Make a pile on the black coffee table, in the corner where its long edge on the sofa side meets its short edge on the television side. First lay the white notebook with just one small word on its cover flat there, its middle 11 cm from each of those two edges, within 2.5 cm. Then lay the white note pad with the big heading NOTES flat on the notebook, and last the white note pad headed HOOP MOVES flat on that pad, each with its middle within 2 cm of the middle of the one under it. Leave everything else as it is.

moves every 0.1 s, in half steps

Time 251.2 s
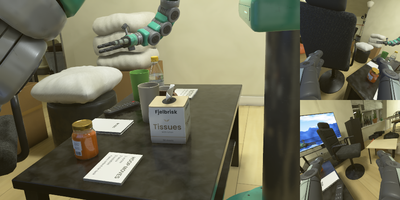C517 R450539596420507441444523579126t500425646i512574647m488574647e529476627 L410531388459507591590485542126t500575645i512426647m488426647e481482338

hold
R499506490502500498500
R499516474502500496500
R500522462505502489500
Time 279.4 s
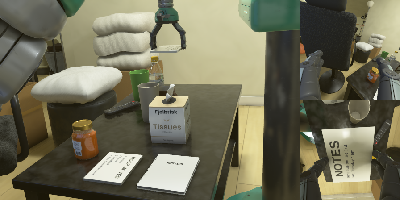C517 R515540554499600501406499534106t500438646i512561647m488561647e519407555 L410532388459507591590485542126t500575645i512426647m488426647e481482338

R463506397
R463506397
R467506395
R471506394
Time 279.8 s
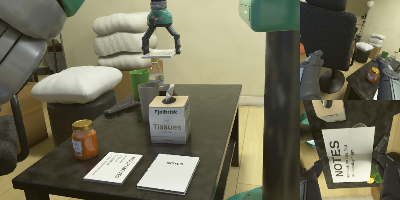C517 R508541532499600501406499534106t500438646i512561647m488561647e513408534 L410532388459507591590485542126t500575645i512426647m488426647e481482338

R475506394
R481506391
R485506391
R485506391
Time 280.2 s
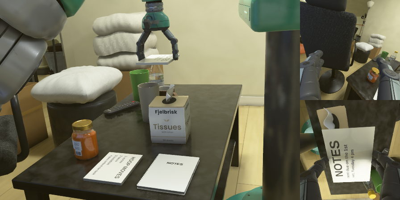C517 R504542509500600501406499534106t500438646i512561647m488561647e512409513 L410531388459507591590485542126t500575645i512426647m488426647e481482338

R487504391
R493504390
R499506392
R501508391
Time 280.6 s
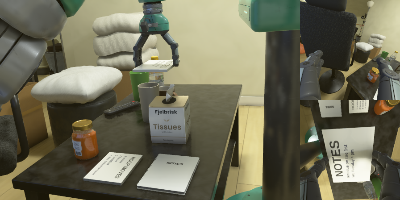C517 R503543486500600501406499534106t500438646i512561647m488561647e514411492 L410532388459507591590485542126t500575645i512426647m488426647e481482338

R501506391
R505506391e516510426
R505504391e517512428
R502504389e520512423
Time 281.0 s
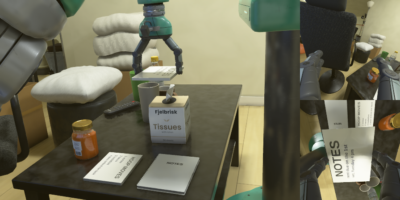C517 R503544463499600501406499534106t500438646i512561647m488561647e518413474 L410532388459507591590485542126t500575645i512426647m488426647e481482338

R503508391e524518421
R505516395e522526421
R503528397
R504540401
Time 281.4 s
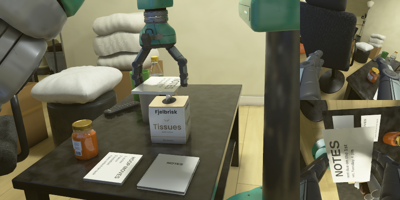C517 R504548441499600501406499534106t500438646i512561647m488561647e523419457 L410532388459507591590485542126t500575645i512426647m488426647e481482338

R505560411
R504576427
R500590444
R500600464
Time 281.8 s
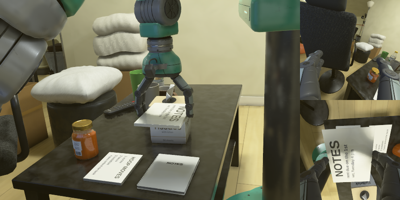C517 R505565426500600502406499534106t500438646i512561647m488561647e524434443 L410532388459507591589485542126t500575645i512426647m488426647e481482338

R498606478
R499606492
R500598500
R498584500
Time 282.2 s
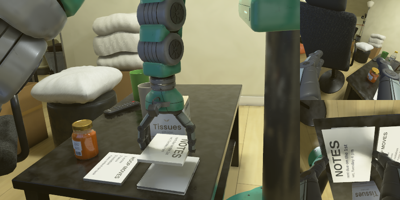C517 R505586424500600501406499534106t500438646i512561647m488561647e521455439 L410532388459507591590485542126t500575645i512426647m488426647e481482338

R498568504
R500550504
R500536502
R498526500
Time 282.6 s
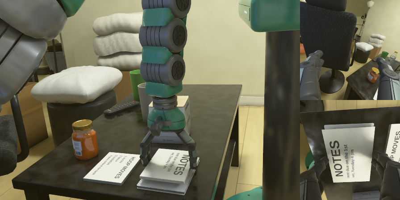C517 R505596424500600501406499534106t500438646i512561647m488561647e519466439 L410532388459507591590485542126t500575645i512426647m488426647e481482338

R498518500
R498512500498502500500
hold
R500502500
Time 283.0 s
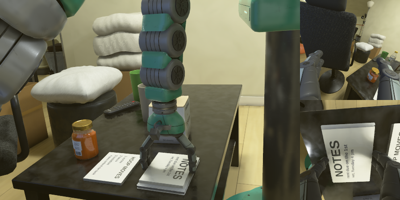C517 R505598424499600500406500535106t500438646i512561647m488561647e519469440 L410532388459507591590485542126t500575645i512426647m488426647e481482338

hold
hold
R500502500t500507501i500494501m500495501
Rt500502500i500498500m500498500
R500500500t500499500i500501500m500501500
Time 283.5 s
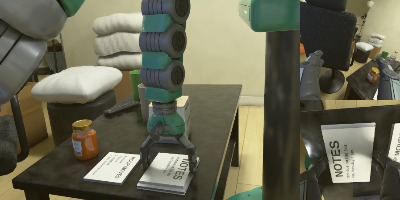C517 R505599424500600500406500535107t500437646i512561647m488561647e519469440 L410532388459507591590485542126t500575645i512426647m488426647e481482338

R500496500t500499500i500502500m500501500
R500488500t500498500i500502500m500502500
R498480502t500498500i500502500m500503500
R486468505t500494500i500505500m500505500
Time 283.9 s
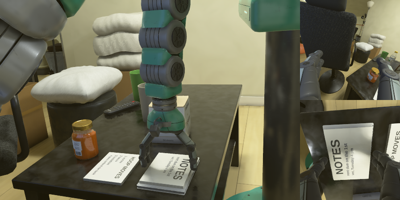C517 R504596425500600500406500535112t500435646i512564647m488564647e519467440 L410532388459507591590485542126t500575645i512426647m488426647e481482338

R471458509
R448456518
R428462526m500501500
R411472531
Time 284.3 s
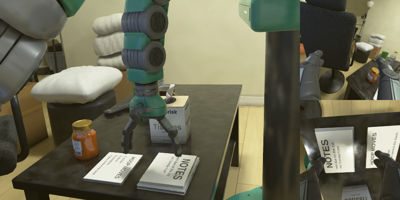C517 R492587429499600500406500535121t500430646i512568647m488568647e513459445 L410532388459507591590485542126t500575645i512426647m488426647e481482338

R403482536
R405504536
R413524531500498502500
R430540525500498502500
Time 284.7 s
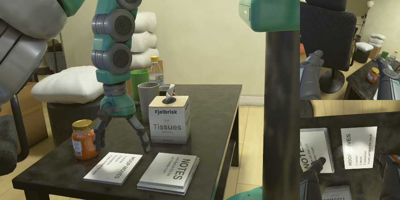C517 R473589436500600500406500534121t500430646i512568647m488568647e500463455 L410532388459507591589485542126t500575645i512426647m488426647e481482338

R450548517
R473548513
R483534506
R492518503
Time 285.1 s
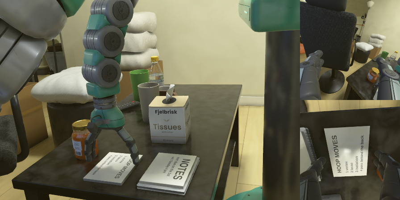C517 R467596438500600500406499534121t500430646i512568647m488568647e495474459 L410532388459507591590485542126t500575645i512426647m488426647e481482338

hold
hold
hold
hold
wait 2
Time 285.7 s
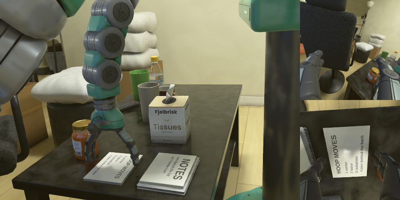C517 R467597438499600500406499534121t500430646i512568647m488568647e495474459 L410532388459507591590485542126t500575645i512426647m488426647e481482338

R502504496
R503508494
R505508491
R505508493
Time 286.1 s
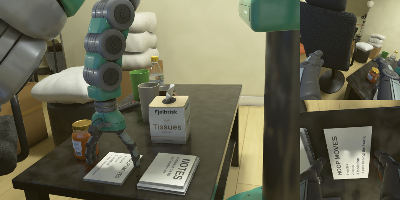C517 R467599437499600500406499534121t500430646i512568647m488568647e495476458 L410532388459507591590485542126t500575645i512426647m488426647e481482338

R502508496
R500510498
R500510500
R498510500500500500500
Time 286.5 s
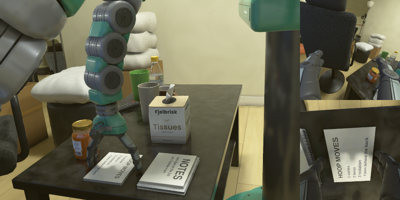C517 R468601436499600500406499534121t500430646i512568647m488568647e496478457 L410532388459507591590485542126t500575645i512426647m488426647e481482338

R498510500
R498512498
R500500500
Ri500501499m500501499
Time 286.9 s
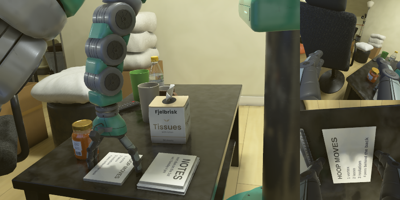C517 R468601437499600500406499534122t500430646i512568647m488568647e496478458 L410532388459507591590485542126t500575645i512426647m488426647e481482338

Rt500501500
hold
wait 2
Rt500504500i500495500m500495500
R500500498t500510500i500490500m500490500
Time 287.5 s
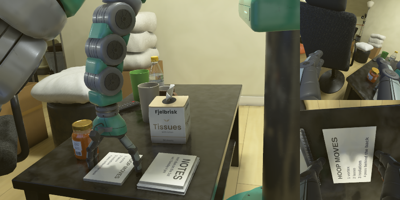C517 R468601437500600500406500534118t500431645i512566646m488566646e496479458 L410532388459507591590485542126t500575645i512426647m488426647e481482338

Rt500507501i500498501m500498501
Rt500506501i500496501m500496501
Rt500509502i500494502m500494502
R498500500t500511502i500491501m500491501
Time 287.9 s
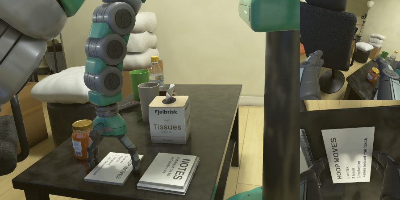C517 R468601436500600500406500534108t500437646i512561647m488562647e496478458 L410532388459507591590485542126t500575645i512426647m488426647e481482338

Ri500492501m500492501
Rt500510501
R500500500i500493501m500493501
hold
Rm500492501
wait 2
R500496500
R500488500
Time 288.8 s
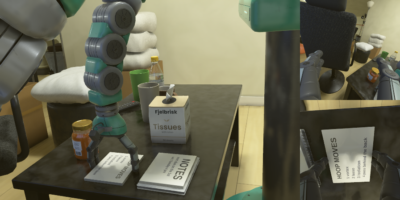C517 R468601436499600500406499534106t500438646i512560647m488560647e496478458 L410532388459507591590485542126t500575645i512426647m488426647e481482338

R502472500
R506456499
R523444494
R545442487
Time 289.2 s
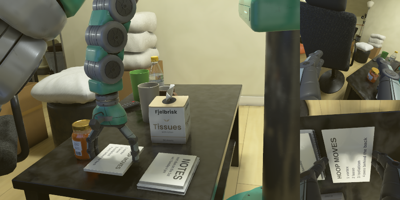C517 R470593436499600500406499534106t500438646i512560647m488560647e497469457 L410532388459507591590485542126t500575645i512426647m488426647e481482338

R570450477
R594470472
R603486465
R603500467
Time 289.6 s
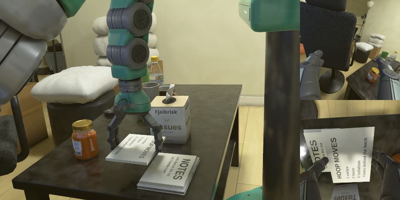C517 R487585430499600500406499534106t500438646i512560647m488560647e509458448 L410532388459507591590485542126t500575645i512426647m488426647e481482338

R591514470
R578524474
R550532483
R525536491
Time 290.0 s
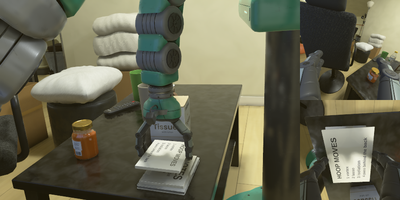C517 R503590425499600500406499534106t500438646i512560647m488560647e520460440 L410532388459507591590485542126t500575645i512426647m488426647e481482338

R510532497
R504524500
R500518500
R498514498
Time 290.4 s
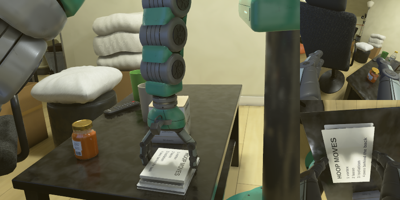C517 R505596425499600500406499534106t500438646i512560647m488560647e519466440 L410531388459507591590485542126t500575645i512426647m488426647e481482338

hold
hold
hold
hold
R500502500t500505501i500496501m500496501
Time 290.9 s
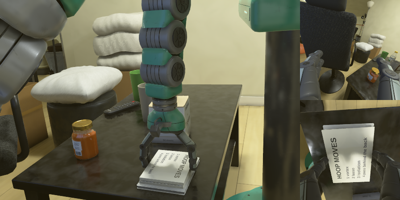C517 R505596424499600500406499534106t500438646i512560647m488560647e519467440 L410532388459507591590485542126t500575645i512426647m488426647e481482338

Rt500499500i500500501m500500501
R500500500i500501500m500501500
R500496500t500498500i500502500m500501500
R500488500t500498500i500502500m500502500
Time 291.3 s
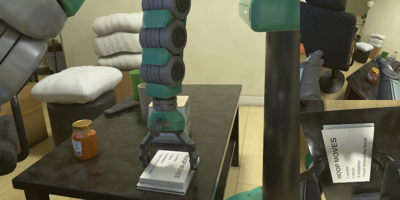C517 R505596424499600500406499534110t500436646i512562647m488562647e519467440 L410532388459507591590485542126t500575645i512426647m488426647e481482338

R500478500t500497500i500503500m500503500
R500466502t500492500i500509500m500509500
R505456506498500502500t500491500i500510500m500510500
R511446513493500507500i500508499m500508499
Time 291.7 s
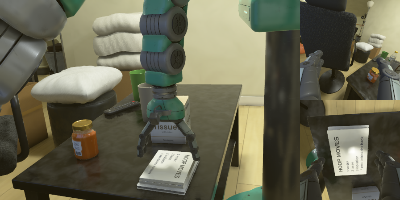C517 R505588425498600498406498534126t500427646i512572647m488572647e521460440 L410532388459507591590485542126t500575645i512426647m488426647e481482338

R518440522485500514500
R521434526480502520500t500499500
R530434533476500523500
R536436536476500523500
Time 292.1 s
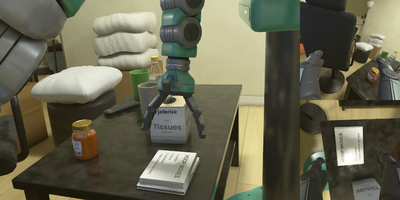C517 R510574431483597483407490535126t500425645i512574646m488574646e525445447 L410532388459507591590485542126t500575645i512426647m488426647e481482338

R536440534476500521500e515456563
R532450535480500518500e516470553
R525456530484500518500e511480549 L500500500
R521464526487500513500e508486537
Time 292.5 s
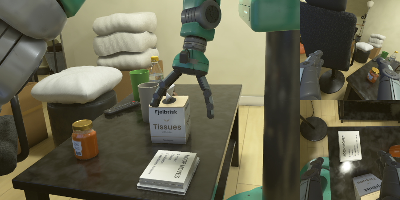C517 R517563437471591470409483537126t500425645i512574646m488574646e528438460 L410532388459507591590485542126t500575645i512426647m488426647e481482338

R516472520493500507500e507486527
R509484511496500502500e503490514
hold
hold
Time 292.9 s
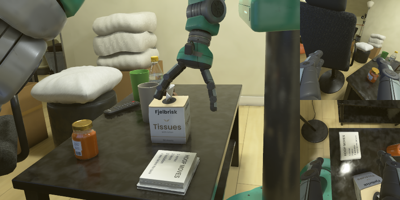C517 R519560439469589467409482537126t500425645i512574646m488574646e529436463 L410532388459507591590485542126t500575645i512426647m488426647e481482338

hold
hold
hold
hold
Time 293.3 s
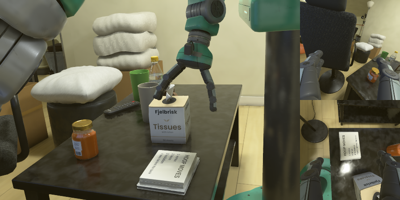C517 R519560439469589467409482538126t500425645i512574646m488574646e528436463 L410532388459507591590485542126t500575645i512426647m488426647e481482338

hold
hold
hold
hold
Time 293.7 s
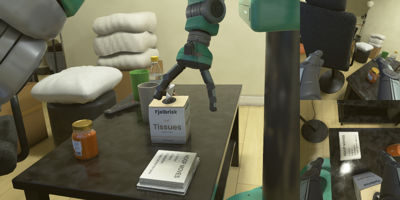C517 R519560439469589467409482538126t500425645i512574646m488574646e528436463 L410532388459507591590485542126t500575645i512426647m488426647e481482338

done
